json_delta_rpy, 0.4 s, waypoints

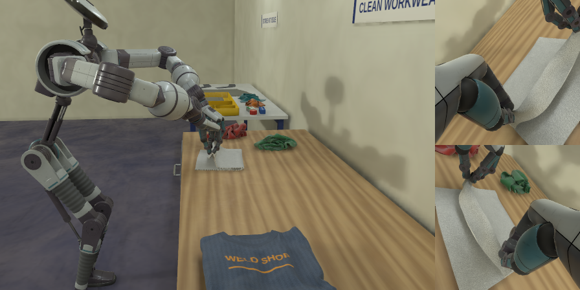R 674 -177 891, 6 2 -100, 81 58 6, 0, tips 19 47 153, 30 56 152, 6 63 154. L 708 49 887, 7 -2 -100, -84 54 -6, 0, tips 19 -44 154, 25 -64 155, 5 -63 153. Base. Camera 587 -1849 1417, 7 96 -29, 100 -7 0

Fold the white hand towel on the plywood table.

{"right": {"position": {"x": -19.5, "y": 2.5, "z": -28.6}, "rotation": {"roll": 0.3, "pitch": 1.5, "yaw": 0.0}, "thumb": {"thumb_x": 5.9, "thumb_y": 28.5, "thumb_z": -10.8}, "index": {"index_x": -1.0, "index_y": -11.8, "index_z": -6.1}, "middle": {"middle_x": 0.6, "middle_y": -7.0, "middle_z": -3.9}}, "left": {"position": {"x": -16.6, "y": 2.4, "z": -25.6}, "rotation": {"roll": 0.4, "pitch": 1.5, "yaw": 0.0}, "thumb": {"thumb_x": 6.2, "thumb_y": -30.2, "thumb_z": -11.5}, "index": {"index_x": 3.6, "index_y": 20.4, "index_z": -8.5}, "middle": {"middle_x": 1.0, "middle_y": 6.6, "middle_z": -3.4}}}
